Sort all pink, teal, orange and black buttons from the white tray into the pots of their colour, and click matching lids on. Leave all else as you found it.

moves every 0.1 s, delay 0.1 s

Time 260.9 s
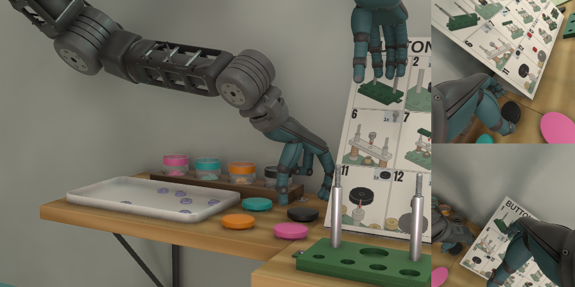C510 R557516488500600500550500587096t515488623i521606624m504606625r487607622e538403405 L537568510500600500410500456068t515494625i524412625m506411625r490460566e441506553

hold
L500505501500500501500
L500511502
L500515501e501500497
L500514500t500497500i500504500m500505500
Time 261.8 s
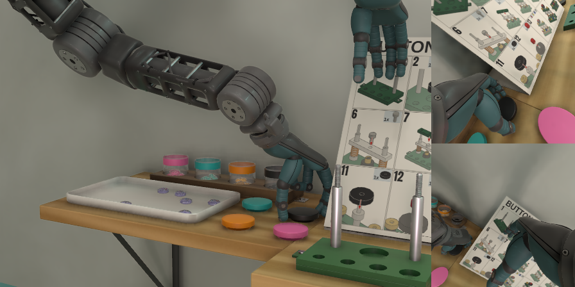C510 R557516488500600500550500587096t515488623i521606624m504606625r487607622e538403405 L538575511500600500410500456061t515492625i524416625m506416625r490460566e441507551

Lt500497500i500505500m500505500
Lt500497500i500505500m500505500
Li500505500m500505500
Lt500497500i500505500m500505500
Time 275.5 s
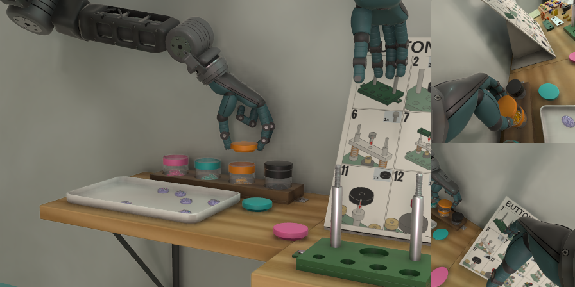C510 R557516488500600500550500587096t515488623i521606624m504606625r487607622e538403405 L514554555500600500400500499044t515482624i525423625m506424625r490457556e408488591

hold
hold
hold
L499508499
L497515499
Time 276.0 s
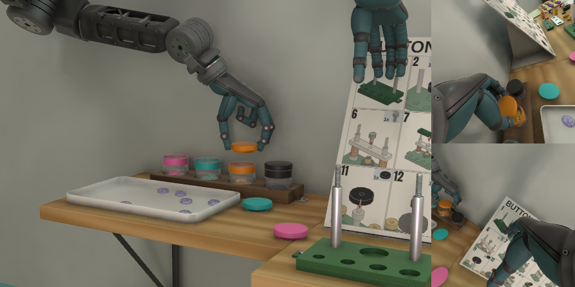C510 R557516488500600500550500587096t515488623i521606624m504606625r487607622e538403405 L514554555500600500400500499044t516483624i525423625m506424625r490457556e408488590

L497516499
L499512500
L500508501
L500507501
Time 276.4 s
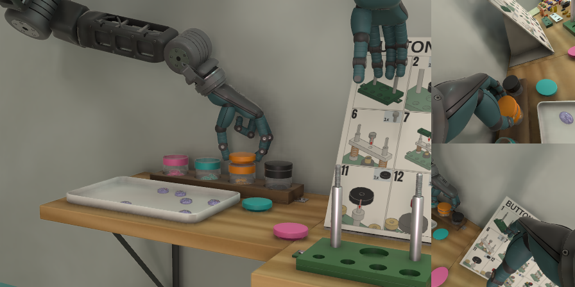C510 R557516488500600500550500587096t515488623i521606624m504606625r487607622e538403405 L513560555500600500400500499044t516483624i525423625m506424625r490457556e407490589

L500507500
L500506499
L500505499
hold
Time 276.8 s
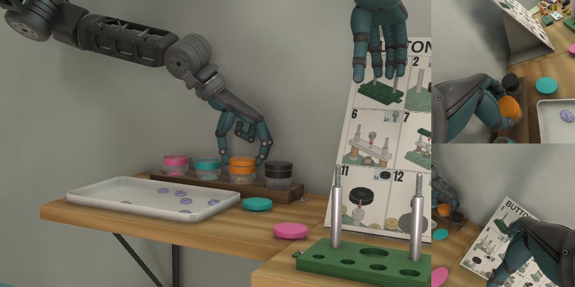C510 R557516488500600500550500587096t515488623i521606624m504606625r487607622e538403405 L513562555500600500400500499044t516483624i525423625m506424625r490457556e407491589

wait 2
L500502499
L500499499
L500496499
L501493499
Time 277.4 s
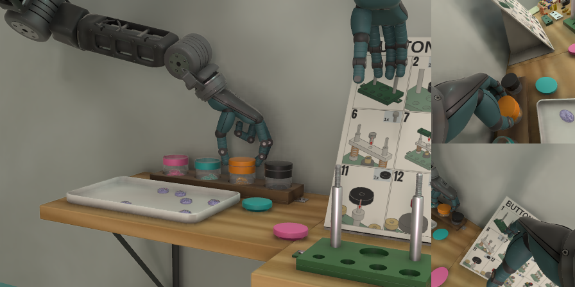C510 R557516488500600500550500587096t515488623i521606624m504606625r487607622e538403405 L513562555499600500400499499044t516483624i525423625m506424625r490457556e407491589

L501494500
hold
hold
hold
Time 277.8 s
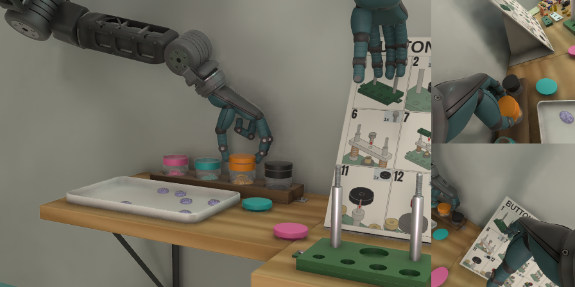C510 R557516488500600500550500587096t515488623i521606624m504606625r487607622e538403405 L513560555499600500400499499044t516483624i525423625m506424625r490457556e407491589

hold
L500502500
L500505500
L500506500
L500505500t503467490i497517497m500514496
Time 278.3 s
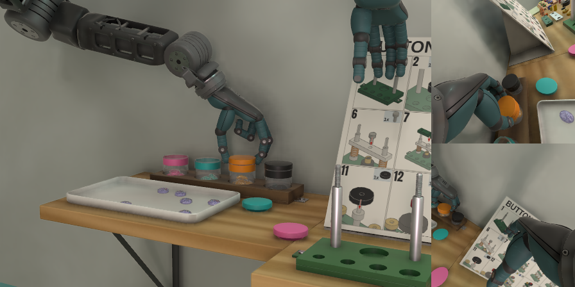C510 R557516488500600500550500587096t515488623i521606624m504606625r487607622e538403405 L513561555499600500400499498044t516483624i525423625m506424625r490457556e407491589

Lt501488498i499506499m500505499
Lt500501500i500499500m500499500
L500500499t500503500i501497500m500497500
Lt500504500i500495500m500495500
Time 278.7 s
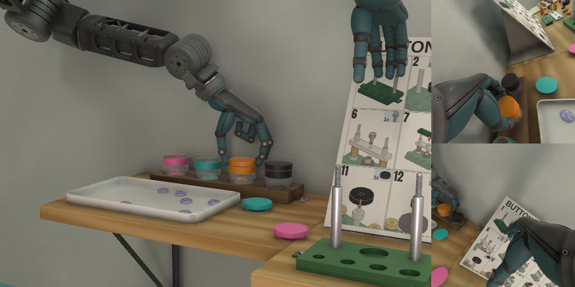C510 R557516488500600500550500587096t515488623i521606624m504606625r487607622e538403405 L513562555500600500400500499048t516485624i525421625m506423625r490457556e407491589

Lt500515500i500485500m500485500r500502504
Lt499512500i499489500m500487500r500503506
Lt499507500i499495500m500494500r500503507
Lt499500500i499502500r500501506
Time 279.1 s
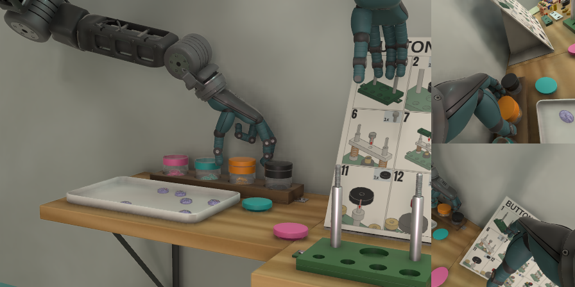C510 R557516488500600500550500587096t515488623i521606624m504606625r487607622e538403405 L513562555500600500400500499073t516497625i524409626m506409625r490460560e407492588

hold
Lt500498500r500499503
hold
hold
L501488499500499500500
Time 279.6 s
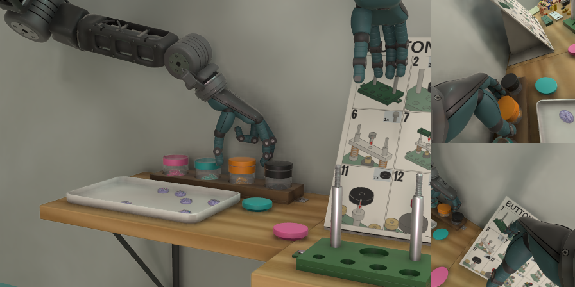C510 R557516488500600500550500587096t515488623i521606624m504606625r487607622e538403405 L513562555500600500400500499070t515496625i524411626m506411625r490460566e407492588

L502477495500498500500
L505475479500496500500e510498499
L508483461500494500500e520506491
L511496449500493500500e527515482
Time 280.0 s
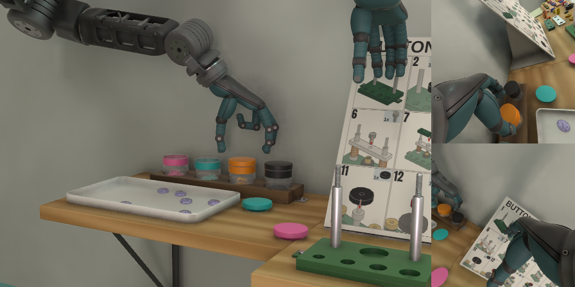C510 R557516489500600500550500587096t515488623i521606624m504606625r487607622e538403405 L514554549500600500400500494069t515495625i524411626m506411625r490460566e408490589

L511509448500493500500
L509523455500493500500
L507531464500494500500
L504532480501496500500
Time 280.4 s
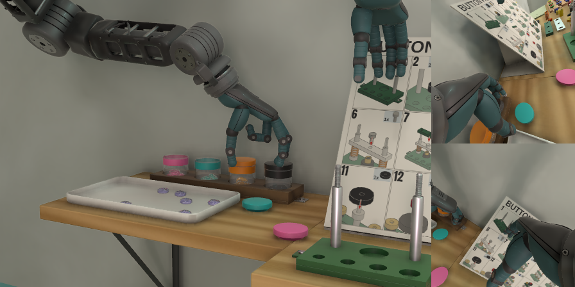C510 R557516488500600499550500587096t515488623i521606624m504606625r487607622e538402405 L518557532500600500401500486069t515495625i524411626m506411625r490460566e419498580

L501526492501498500500
L499515499500499500500
hold
hold
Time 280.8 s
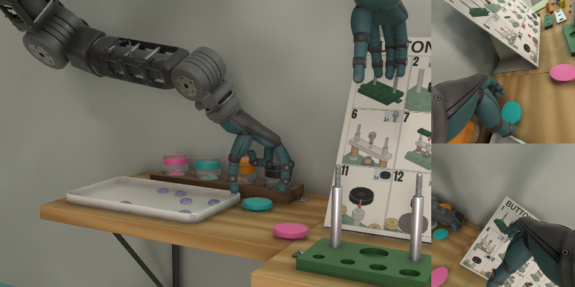C510 R557516488500600499550501587096t515488623i521606624m504606625r487607622e538403405 L519568526499600500402499481069t515495625i524411626m506411625r490460566e421504573

L500500501
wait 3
L500505500
L499511500
L499515500e501502497
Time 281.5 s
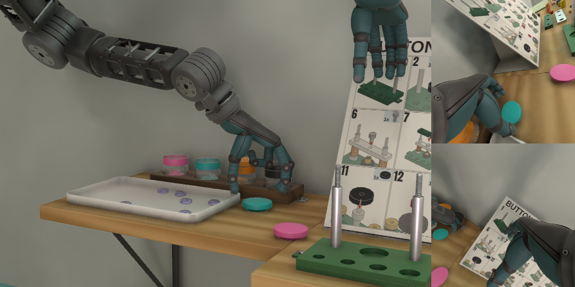C510 R557516488500600500550500587096t515488623i521606624m504606625r487607622e538403405 L519568526500600500402500481069t515495625i524411626m506411625r490460566e421504573

L500515500t500496500i500504500m500505500e502502498
L501511500
L500508500t500496500i500504500m500505500
Lt500496500i500504500m500505500
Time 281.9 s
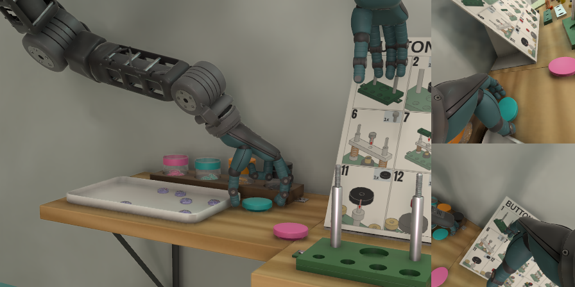C510 R557516488500600500550500587096t515488623i521606624m504606625r487607622e538403405 L519574526500600500402500481065t515494625i524413626m506413625r490460566e421506572

Lt500496500i500504500m500505500
Lt500496500i500504500m500505500
Lt500496500i500505500m500505500
Lt500496500i500505500m500505500
